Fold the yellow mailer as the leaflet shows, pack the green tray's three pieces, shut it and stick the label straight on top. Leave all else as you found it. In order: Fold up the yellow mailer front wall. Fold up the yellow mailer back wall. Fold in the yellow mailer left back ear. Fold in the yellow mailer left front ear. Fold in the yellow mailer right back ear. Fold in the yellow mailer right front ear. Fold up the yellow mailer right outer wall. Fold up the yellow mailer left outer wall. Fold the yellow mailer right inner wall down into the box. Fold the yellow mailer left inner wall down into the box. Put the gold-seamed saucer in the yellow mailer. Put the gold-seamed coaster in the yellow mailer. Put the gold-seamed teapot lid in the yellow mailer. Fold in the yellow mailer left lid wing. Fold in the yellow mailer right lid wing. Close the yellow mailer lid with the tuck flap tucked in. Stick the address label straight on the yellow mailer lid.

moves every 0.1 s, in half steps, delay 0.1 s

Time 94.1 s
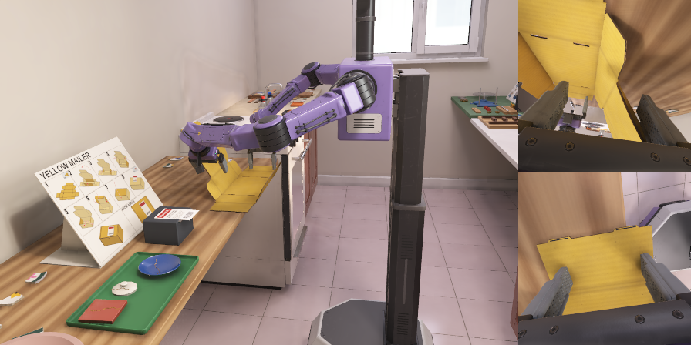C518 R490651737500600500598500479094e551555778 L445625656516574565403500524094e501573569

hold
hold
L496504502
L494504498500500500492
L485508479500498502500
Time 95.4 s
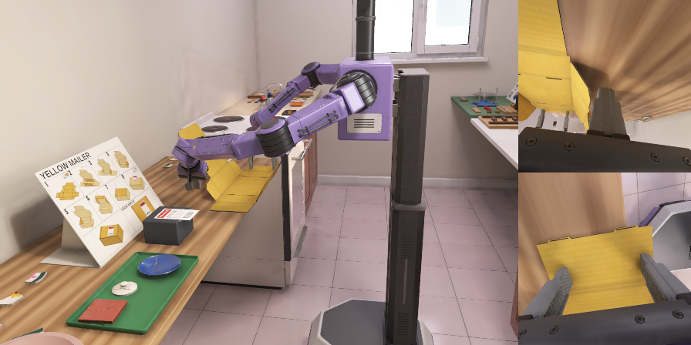C518 R490651737500600500598500479094e551555778 L433637643501577564402490514000e503577567

L532546546512498499500
L562530533512502495500e525526471
L579518514508504494500e533516450
L580510500502502494500e533506442
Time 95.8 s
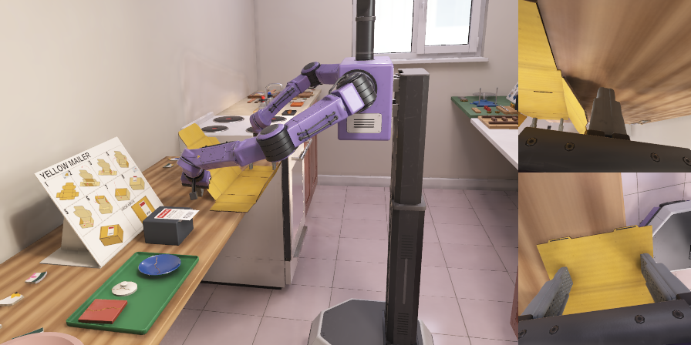C518 R490651737500600500598500479094e551555778 L435645648498574567401488512000e504581569

L574506498
L572510508496502498500
L565510521492502500500
L558504537490502501500
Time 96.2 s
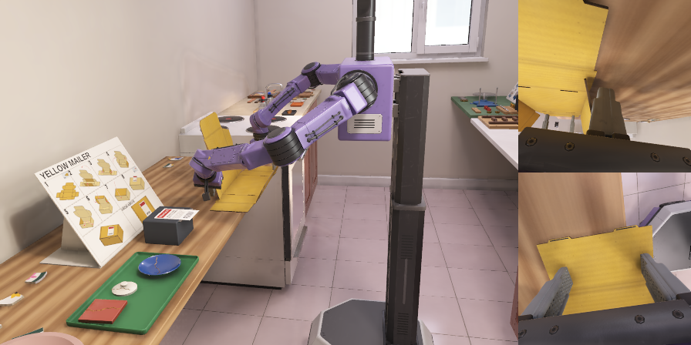C518 R490651737500600500598500480094e551555778 L446644647500573568401489512000e509581560

L551498551488502501500
R500516500 L549496563486502501500
L545496566484502501500
L535496558484500501500e481492523
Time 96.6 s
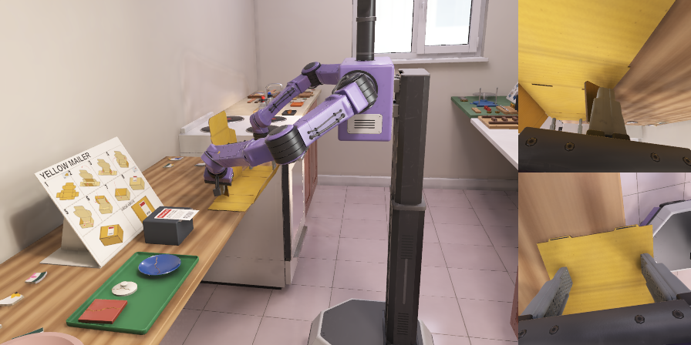C518 R490651738500600500598500478094e551555778 L455644652499577564402489513000e509578558

R500516500 L529500552484500503500e480496529
L517508555482500503500
L503512556482500503500
L495508526484502501500
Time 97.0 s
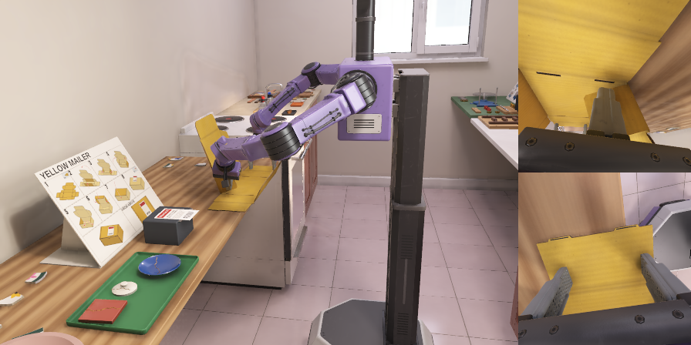C518 R490651738500600500598500478094e551555778 L460643660498582557402488514000e506577562

L497500482490502497500
L504496428e523486451
L514500391e544484418
L530508373500500502500e563482399
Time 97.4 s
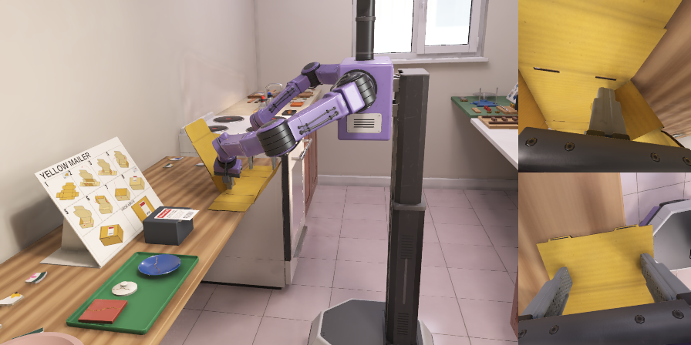C518 R490651738500600500598500478094e551555778 L460644660498586551402489515000e504576564

L547512370500498506500e578476392
L568512379502496508500e592472391
L588510392501494510500
L605508409503494510500
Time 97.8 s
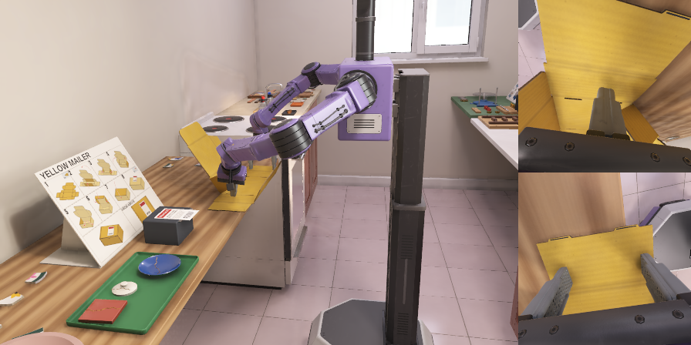C518 R490651738500600500598500478094e551555778 L466645641496586552402487514000e515573548

L618508428501492512500
L629508448501492512500
L632506471501492510500
L610504512504496508500
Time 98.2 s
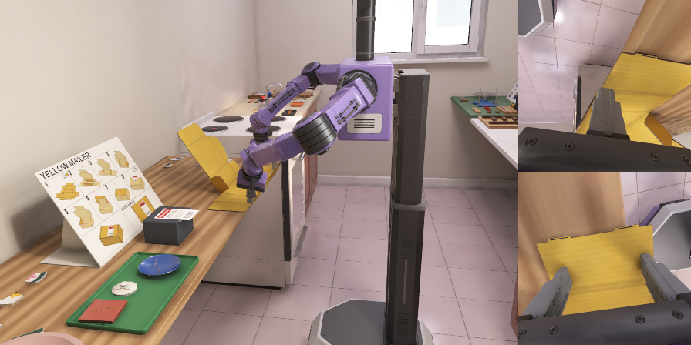C518 R490651738500600500598500478094e551555778 L483646628488585552403480510000e529566535

L576504550
L523504567
L477506567500500500500
L441504551500500498500e450538538
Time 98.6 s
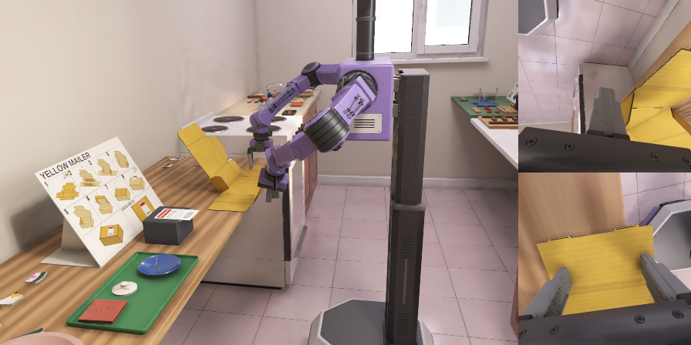C518 R490651738500600500598500478094e551555778 L497646632484583553403476508000e534565532

L424502540498502494500
L424500536499504490500
L432496539497506488500
L444490547497508486500
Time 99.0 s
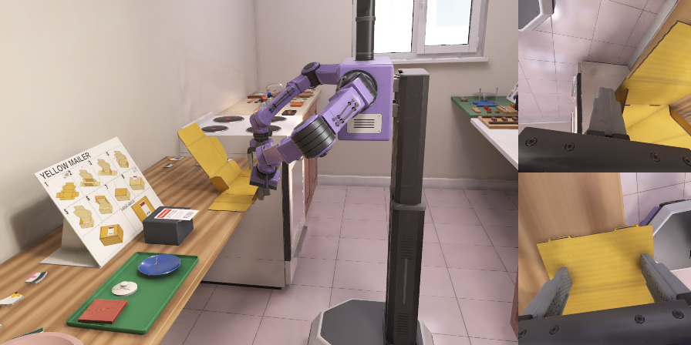C518 R490651738500600500598500478094e551555778 L489647639486584553403478509000e526570538

L455488554497510484500
L465488560497510484500
L471490563497510484500
L477496565495508486500e451520560
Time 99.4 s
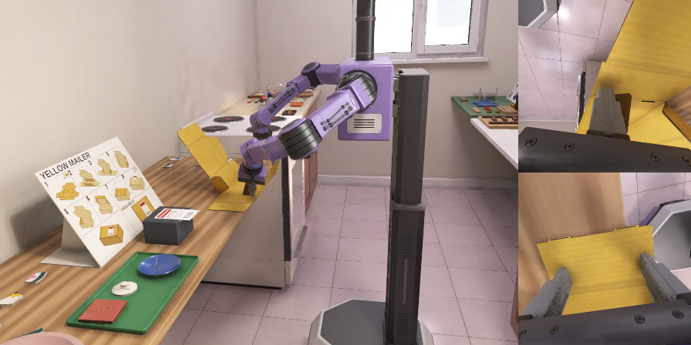C518 R490651738500600500598500478094e551555778 L481645646495585552402486514000e517572545

L483500563493508486500
L499506564491510486500
L513512559491510484500
L504508534493508488500
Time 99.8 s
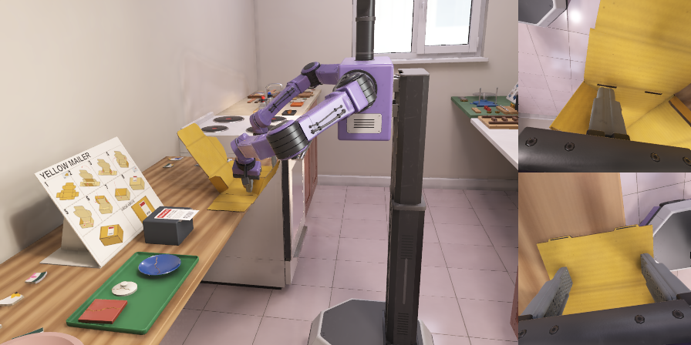C518 R490651738500600500598500478094e551555778 L479645655504587549402494519000e510575554

L484504501
L462500458494500500500e507494486
L452500427492498506500
L452502415490496509500
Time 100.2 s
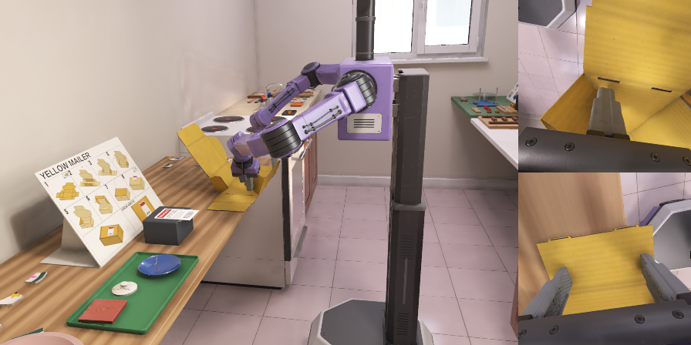C518 R490651738500600500598500478094e551555778 L479645658510588546402499522000e507575559

L462504420490496509500
L473502443
hold
hold
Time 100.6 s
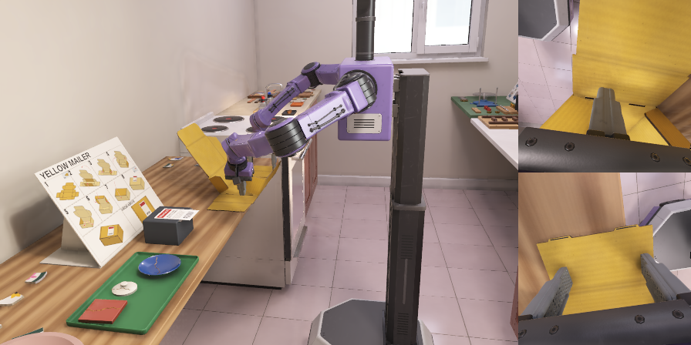C518 R490651738500600500598500478094e551555778 L473645646505591542402496520000e510572553

hold
hold
hold
R500502500 L490480499492500500500
R498488500498498498488 L482452499484502501500
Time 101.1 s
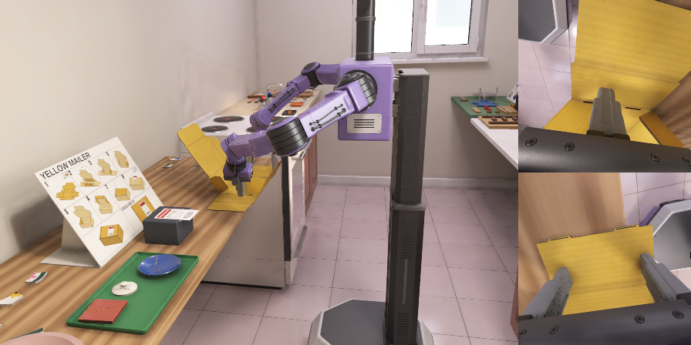C518 R490651738500600500598500478094e551555778 L472645644504591541402495520000e511572552

R490472503494500502500 L472416501474504501500e469466526
R478460507488500505468 L468394508468506500500
R465460512481502511500 L474394535464506500500
R453468514475504515480 L485408565462504502500
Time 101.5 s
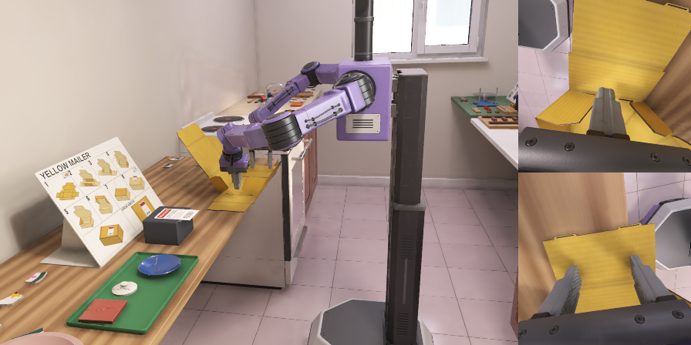C518 R489648738500600498598500478061e552553779 L469636644504595532402497522000e507568555

R445480519471504517500 L499440600464502504500e430460625
R437486521469506518482e518520509 L508468623468502506500e435470645
R433490523469506518500e514526507 L515492635472502507500e448482654
R427490520471506521489 L519510633476500507500e462492654
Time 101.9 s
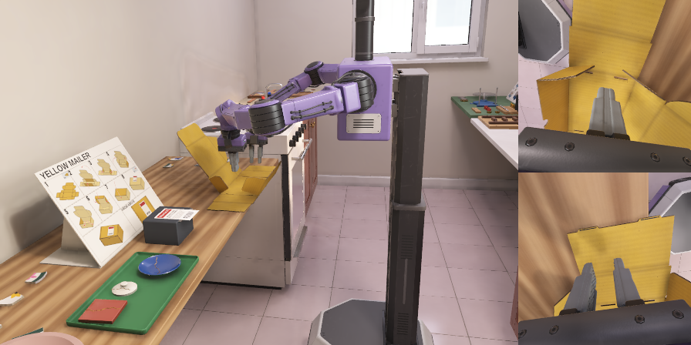C518 R482644740492599485597504476023e555554780 L467625655504599514403500524000e497561571

R419494516471506521500 L518544615480500505500
R409500515473506521496 L515578591486500505500
R401504513473506521500 L511612559e504552582
R399508509475506521495 L504628530e511566553
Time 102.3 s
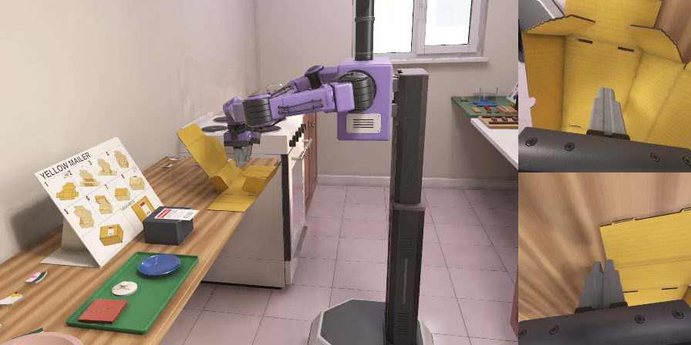C518 R470643743482594470595510472005e554558780 L470629674501600501403501524000e492561593

R410508497473506519500 L501622510e515566529
R427508484471504517500 L502602500e513554517
R450508467469502512500 L502572498e509538510
R468506454467500510500 L502544498e506524506
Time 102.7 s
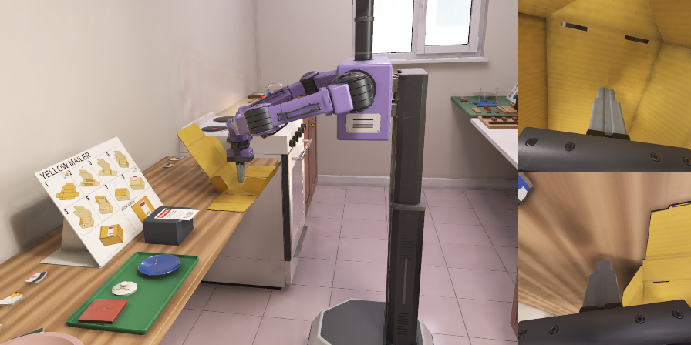C518 R456644744472587459594514468000e549565775 L471646678500600500403500524000e494570600

R481504447468500508500 L500526500500500500500
R491504445468498506500 L500518498
R514504457476498501500
R538508468484496497500 L500518498
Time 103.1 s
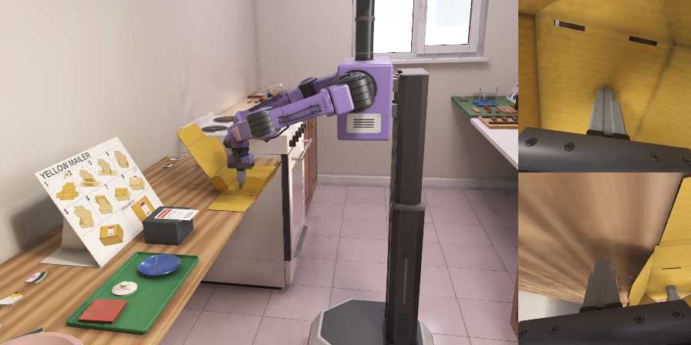C518 R452645737468577445593514466000e547570772 L471651678500600500403500524000e495572601

R559506477492496496500
R571506480496496496500
R569504479
R567510473502496496500
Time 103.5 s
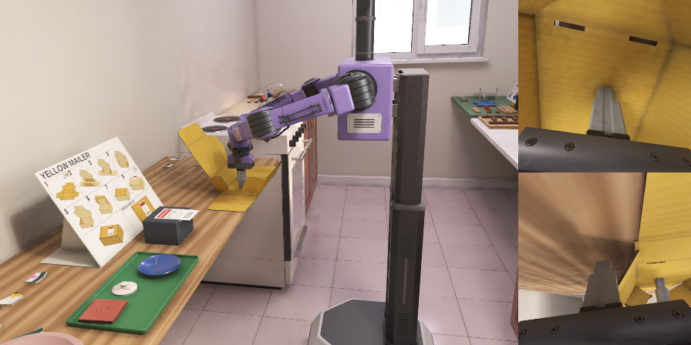C518 R458644732469573439593511466000e551571775 L471651678500600500403500524000e495572601

R558512463504498496500e535490524
R544510454508498496500e521490515
R533502444510498497500
R524496431512498497500
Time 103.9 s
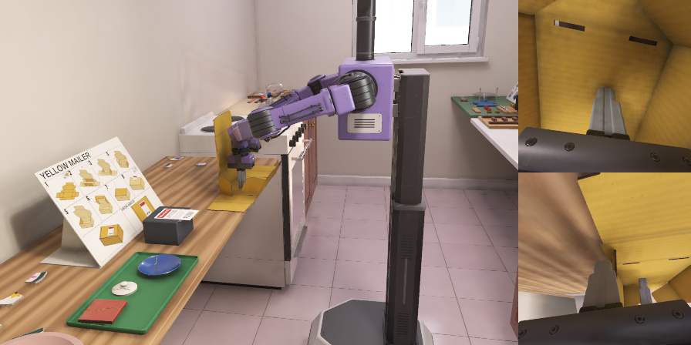C518 R468644729471574440594510466000e558568780 L471651678499600500403499524000e495572601

R518494423512498495500
R512498423514498495500
R507496438514500495500
R503500444516500495500
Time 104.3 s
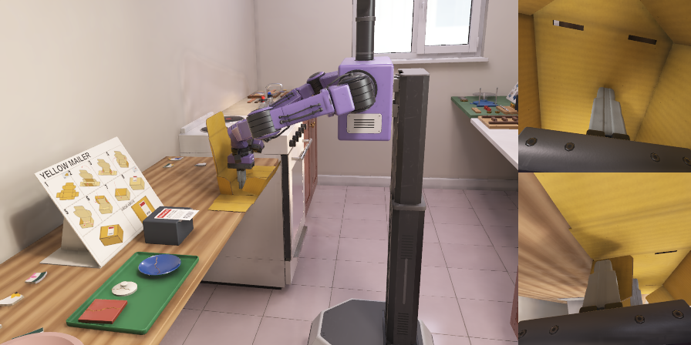C518 R472643719473579445594510468000e556565780 L471651678500600500403500524000e495572601

R489506445516500495500
R476512451518498495500
R485508483514498495500e471496480 L500518500
R507500522508496494500e506498504 L500518498
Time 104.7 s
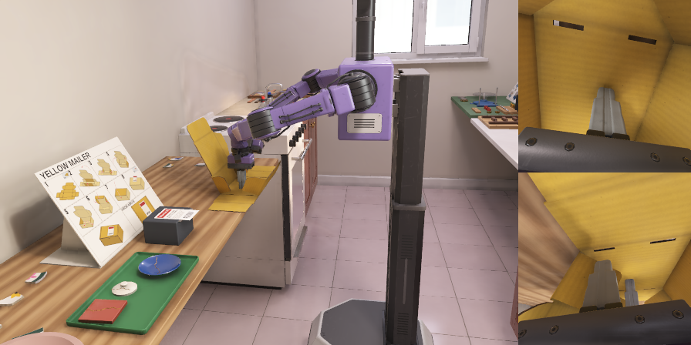C518 R471643711475584452594511469000e550562777 L471651678499600500403499524000e495572601

R537496564
R561498593500500498500
R583506602500502502500
R597510597502504506500
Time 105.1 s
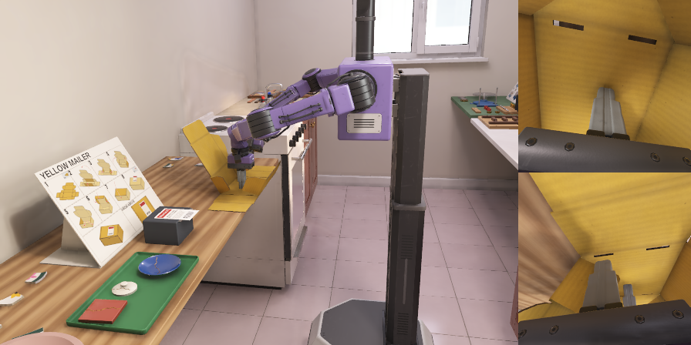C518 R475643716477586455595510470000e553561779 L471651678500600500403500524000e495572601

R614512580502506508500
R625510560501506510500
R634508537501506510500
R640506513503506510500
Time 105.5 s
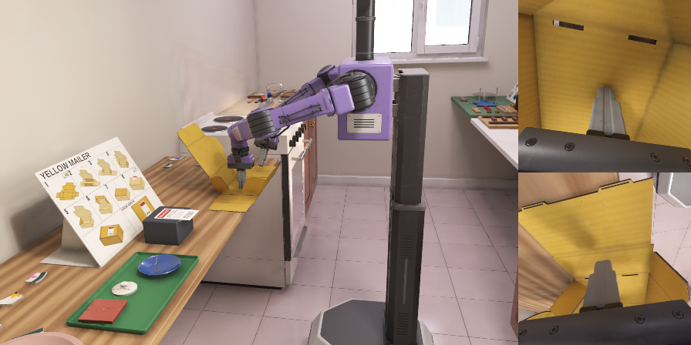C518 R491644729472586456594514468000e572559787 L471651678500600500403500524000e495572601

R639506489503506510500
R630504469503508510500
R593502441501506510500
R546502422
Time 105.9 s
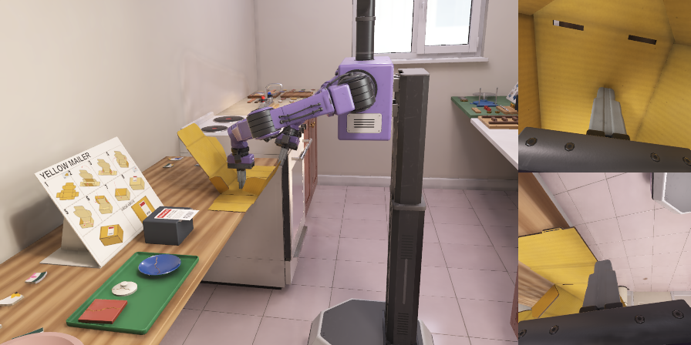C518 R512645730466585459592520465000e593557790 L471651678499600500403499524000e495572601

R490502429
R450504451e430516500
R425504480498498498500
R416504500498498494500
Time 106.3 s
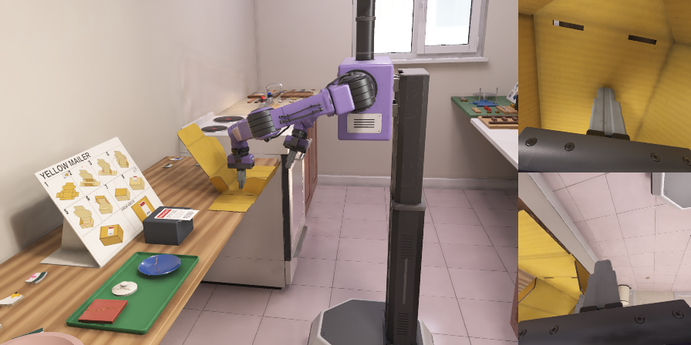C518 R516645720463584460590523464000e591558790 L471651678499600500403499524000e495572601

R416502502496494492500
R422498496497494488500
R427502480497492484500 L500518500
R428500466497492482500
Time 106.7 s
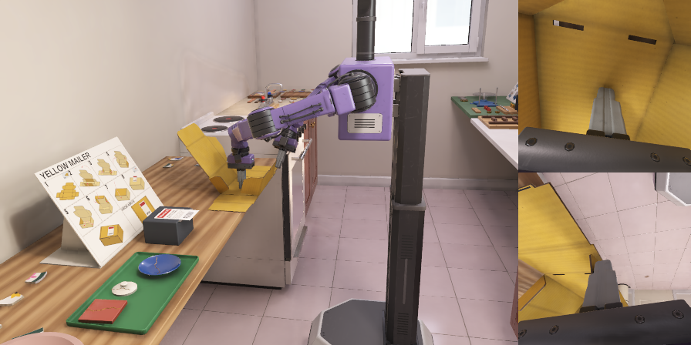C518 R505644720466584458592520465000e581559789 L471651678499600500403499524000e495572601

R432502453497490484500
R441502447497490484500 L500518500
R450496453499490486500e423508470
R458498452499492484500
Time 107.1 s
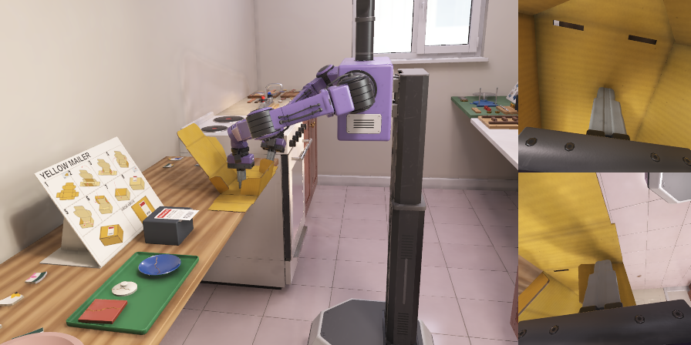C518 R495644714476586455595511470000e567559786 L471651678500600500403500524000e495572601

R475506445501490482500
R487512441501490480500
R490508469
R486502507
